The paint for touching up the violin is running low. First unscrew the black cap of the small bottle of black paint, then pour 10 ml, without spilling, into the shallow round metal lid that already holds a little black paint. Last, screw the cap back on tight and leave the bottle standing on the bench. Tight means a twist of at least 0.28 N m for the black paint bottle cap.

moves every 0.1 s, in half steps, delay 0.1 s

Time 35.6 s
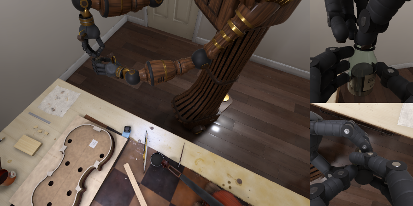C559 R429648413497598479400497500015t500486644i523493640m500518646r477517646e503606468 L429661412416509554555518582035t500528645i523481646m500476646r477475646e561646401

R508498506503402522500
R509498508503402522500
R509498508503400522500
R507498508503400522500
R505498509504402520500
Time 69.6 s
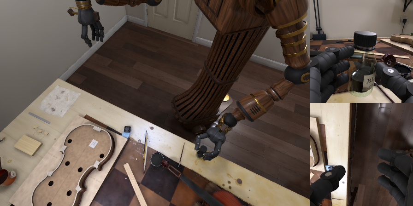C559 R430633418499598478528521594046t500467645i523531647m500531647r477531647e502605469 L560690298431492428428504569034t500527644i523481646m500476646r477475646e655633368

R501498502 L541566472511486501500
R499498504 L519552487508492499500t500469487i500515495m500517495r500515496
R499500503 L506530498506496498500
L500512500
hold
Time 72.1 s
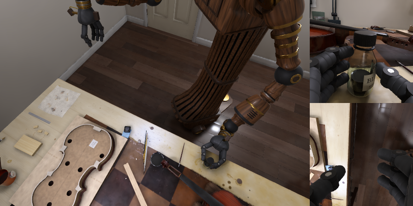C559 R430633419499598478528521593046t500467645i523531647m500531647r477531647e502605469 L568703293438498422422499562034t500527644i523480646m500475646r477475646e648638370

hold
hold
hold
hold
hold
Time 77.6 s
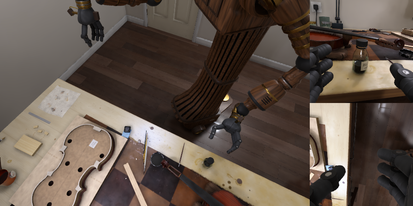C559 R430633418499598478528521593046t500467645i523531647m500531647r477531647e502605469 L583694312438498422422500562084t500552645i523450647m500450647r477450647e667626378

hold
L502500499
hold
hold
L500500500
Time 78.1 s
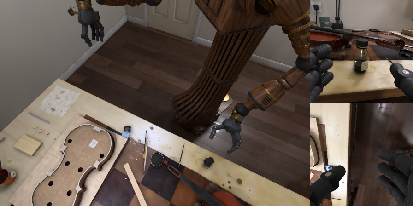C559 R430633419499598478528521593046t500467645i523531647m500531647r477531647e502606469 L584694312438498422422500562084t500552645i523450647m500450647r477450647e667626378

hold
hold
hold
hold
hold
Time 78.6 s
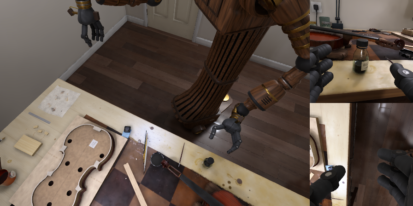C559 R430633419499598478528521594046t500467645i523531647m500531647r477531647e502606469 L583694312438498422422500562084t500552645i523450647m500450647r477450647e667626378

hold
hold
hold
hold
hold
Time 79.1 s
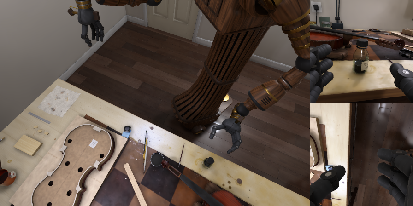C559 R430633419499598478528521594046t500467645i523531647m500531647r477531647e502606469 L583694312438498422422500562084t500552645i523450647m500450647r477450647e667626378

hold
hold
hold
hold
hold
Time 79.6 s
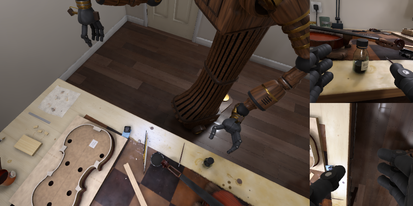C559 R430633419499598478528521594046t500467645i523531647m500531647r477531647e502606469 L583694312438498422422500562084t500552645i523450647m500450647r477450647e667626378

done
